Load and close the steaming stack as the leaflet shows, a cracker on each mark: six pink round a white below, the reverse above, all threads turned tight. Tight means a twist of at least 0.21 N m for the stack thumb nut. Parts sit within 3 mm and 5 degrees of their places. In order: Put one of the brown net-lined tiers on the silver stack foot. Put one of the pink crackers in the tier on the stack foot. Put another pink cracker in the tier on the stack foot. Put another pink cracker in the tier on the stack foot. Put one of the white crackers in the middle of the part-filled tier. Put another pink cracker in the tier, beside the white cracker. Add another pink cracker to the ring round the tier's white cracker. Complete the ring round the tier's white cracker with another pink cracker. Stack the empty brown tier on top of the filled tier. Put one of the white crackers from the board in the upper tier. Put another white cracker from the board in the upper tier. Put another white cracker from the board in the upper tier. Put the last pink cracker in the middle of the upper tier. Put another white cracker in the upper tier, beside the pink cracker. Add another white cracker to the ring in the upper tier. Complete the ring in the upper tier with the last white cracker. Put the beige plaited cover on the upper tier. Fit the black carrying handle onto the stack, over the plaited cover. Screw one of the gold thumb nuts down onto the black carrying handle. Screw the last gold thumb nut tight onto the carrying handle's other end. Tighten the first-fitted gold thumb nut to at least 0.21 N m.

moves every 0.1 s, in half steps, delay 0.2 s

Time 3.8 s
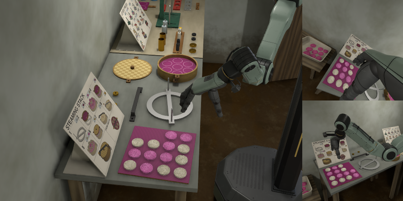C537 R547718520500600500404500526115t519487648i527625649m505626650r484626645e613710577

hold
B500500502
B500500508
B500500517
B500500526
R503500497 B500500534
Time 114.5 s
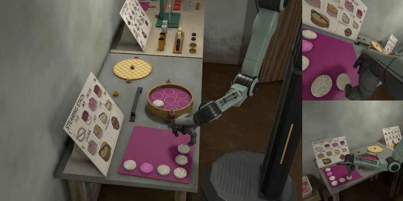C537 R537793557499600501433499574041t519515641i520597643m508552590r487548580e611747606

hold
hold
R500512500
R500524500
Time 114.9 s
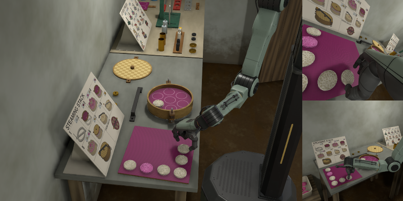C537 R537795556500600500432500573041t519515641i520597643m508552590r487548580e611747606

R500528500
R500526500t500502497i500499497
R500520500t501505492i501496492
R500514500t502505492i502496492
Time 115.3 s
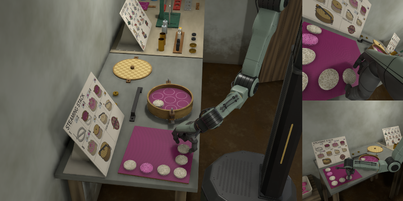C537 R537800556500600501432500573041t519515641i520597643m508552590r487548580e611747607

R500514500t502505492i502496492
R500512500t501505495i501495495
R500508500t500501502i500498501
Rt500502503i500496502m500500498r500500498
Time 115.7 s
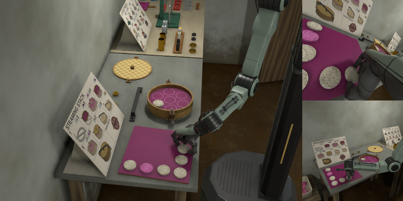C537 R537803556500600500432500573033t521521632i521592633m508552590r487548580e611747607

Rt500504502i501494501m500499496r500500496
Rt500505501i501493500
Rt500506499i501493498m500500496r500500496
Rt500506498m500500496r500500497
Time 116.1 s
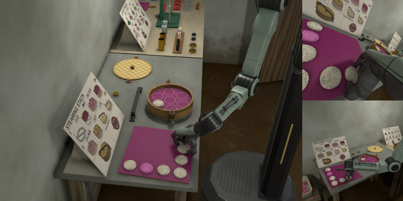C537 R537803556500600500432500573031t521521633i521591634m508552587r487548577e611747607

R500504503m500500496r500500497
R499484507500498500500m500500496r500501497
R497460516500494500500
R494440536500486500500m500500496r500501497
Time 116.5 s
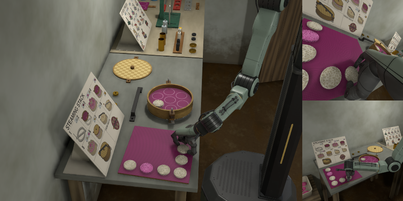C537 R537804556500600500432500573031t521521632i522591633m508552582r487548573e611747607

R489432558500480500500
R486430571500476500500m500501497r500501497
R485434575500472500500
R484440580502470501500
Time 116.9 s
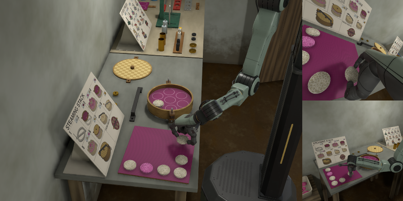C537 R536792564500600500425500566031t521521632i522591633m508552578r487549570e614750613

R483446584502470501500m500501499r500502499
R482454589503468500500
R482464591501466498500
R482478591500466500500
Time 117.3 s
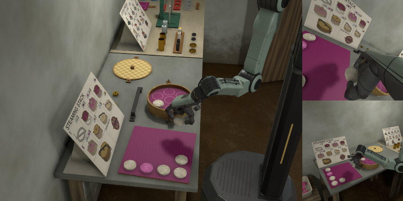C537 R532777583500600499411500545032t521521632i522591633m508554576r487551567e621753628

R484490590500468503500
R483504587500470503500
R483514584502470501500
R484530580502470501500
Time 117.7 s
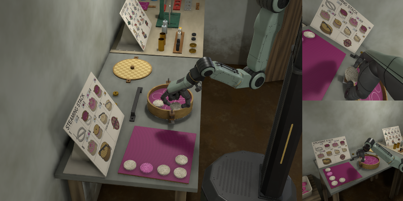C537 R529773601501600499403501524032t521521632i522591633m508554576r487552567e627754634

R486552574502474501500
R490562554502482501500
R497562526502490501500
R499548507
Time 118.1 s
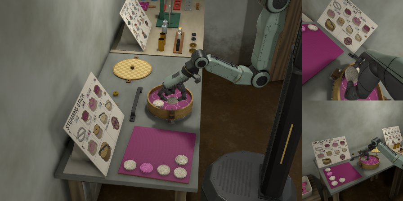C537 R525782620501600500400501500032t521521632i521591633m508554576r487552567e635755638

R501524498
R500506500
R500500500
hold
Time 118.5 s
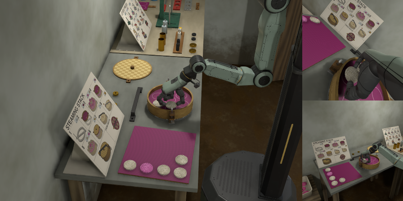C537 R525790622500600500400500497032t521521632i522591633m508554576r487552567e637754638

R501506498
R500516500
R500520500
R500518500
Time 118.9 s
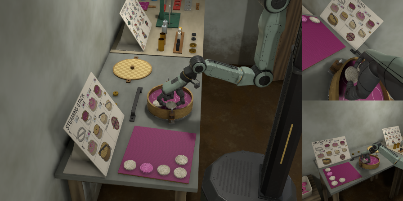C537 R525791622500600500400500497032t521521632i522591633m508554576r487552567e637754638

R500512500t500503500i500497500
Rt500501500i500499500
R500496500t500499501i500500501
R500492500t499499502i500501502
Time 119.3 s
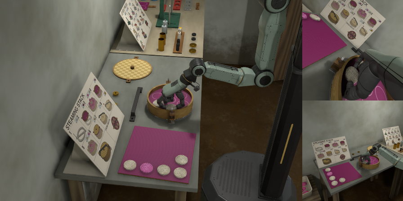C537 R525794622500600500400500497033t521521632i521591633m508554576r487552567e638754638

R500492500t499499503i500501503
Rt499499503i500501503
R500498500t500498503i499502503m500499505r500498504
Rm500498508r500498506
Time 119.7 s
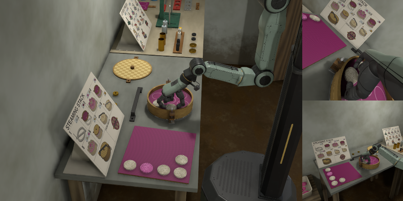C537 R525793622500600500400500497035t520519635i521593636m508554576r487552567e638754638

Rm500498509r500499506
R498486499t500498504i499503504m500500507r500499507
R501462496t499498504m500501505r500499506
R503452474500508500500t500498503m500501504r500499505
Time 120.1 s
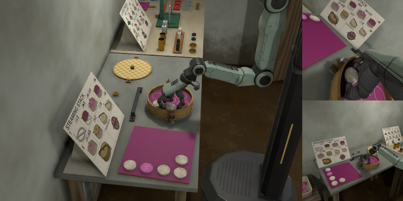C537 R525792622500600500400500497037t520518637i520595639m508552584r487550573e637754638

R507458441500518500500i500500501r500499502
R510474418500524500500r500499501
R509492410498526499500
R509506410498526499500
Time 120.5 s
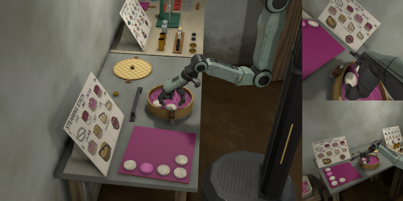C537 R525784616500600500400500504041t520515641i519597642m508553589r487549579e635755638

R510512405500526500500
R511510401500528500500
R512510396498530499500
R512510394498530499500
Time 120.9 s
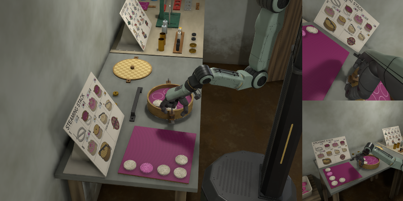C537 R528784593499600501404499527041t520515641i519597643m508553589r487548580e625754632

R510510392498530499500
R512512394498532499500
R512512394498532499500
R512510394498530499500
